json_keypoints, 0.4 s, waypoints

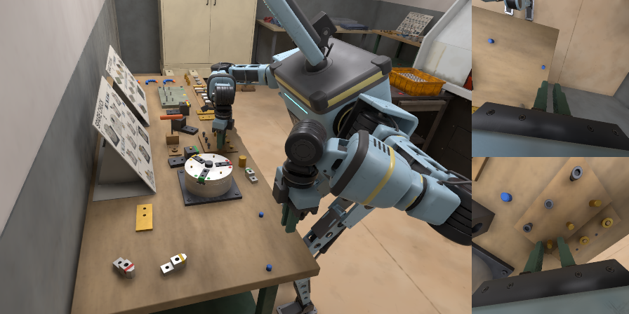R 364 -195 34, 1 0 -100, -54 -84 0, 28. L 379 427 182, -1 0 -100, 1 100 0, 12. Base. Camera 672 862 661, -29 -80 -53, -95 29 8
{"right": {"points": [363.1, -194.5, 153.9, 377.0, -174.6, 33.9, 350.9, -214.8, 33.8]}, "left": {"points": [380.1, 426.6, 302.3, 379.4, 442.9, 182.3, 379.2, 411.0, 182.2]}, "base": [0.0, 0.0, 0.000]}

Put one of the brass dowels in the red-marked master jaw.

{"right": {"points": [363.0, -194.6, 154.0, 372.4, -181.8, 34.1, 355.5, -207.8, 34.0]}, "left": {"points": [380.1, 426.6, 302.0, 379.4, 443.0, 182.1, 379.1, 411.0, 182.0]}}
